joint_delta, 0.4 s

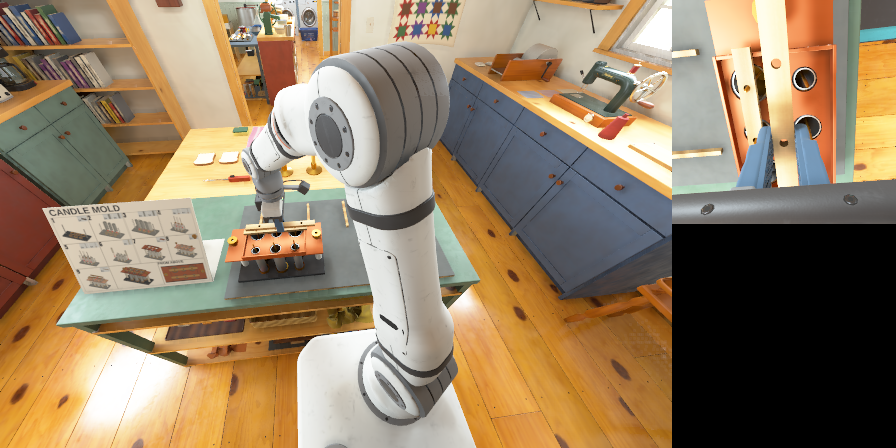R joints -32 18 111 0 51 124, 461 251 226, 1 0 -100, -100 2 -1, 17. Torso joints 511. Base. Head -7 49. Camera 1 141 739, 65 -8 -75, -12 -99 0

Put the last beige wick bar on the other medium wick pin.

R454519526504456543491 B500500500 E501500
